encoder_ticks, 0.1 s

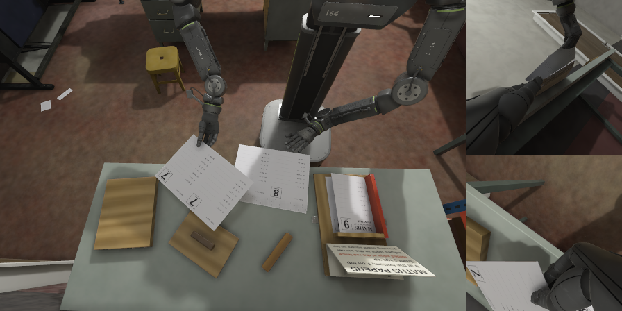R joints 18 79 -60 111 -10 -37 -88, 487 -416 828, 100 -7 0, -1 -8 -100, 0, tips 13 34 104, 17 44 106, 4 43 105, -10 40 102, -23 40 92. L joints 28 11 -115 64 96 64 -41, 354 -85 641, 61 -48 -63, -49 40 -78, 25, tips 47 -87 63, 22 -121 81, 4 -128 86, -15 -122 82, -33 -101 74. Torso joints 713. Base. Camera 795 -216 1484, -40 -11 -91, -18 98 -4
2252,2943,1363,3312,1932,1627,1046,0,13,34,104,17,44,106,4,43,105,-10,40,102,-23,40,92,2371,2171,743,2772,3140,2778,1582,25,47,-87,63,22,-121,81,4,-128,86,-15,-122,82,-33,-101,74,713,0,0,2048

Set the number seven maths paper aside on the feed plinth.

2287,2910,1378,3218,2007,1588,1031,0,14,46,100,17,36,103,4,41,104,-10,38,102,-23,40,92,2371,2171,743,2772,3140,2778,1582,25,47,-87,63,22,-121,82,4,-128,86,-15,-121,82,-34,-103,72,713,0,0,2048
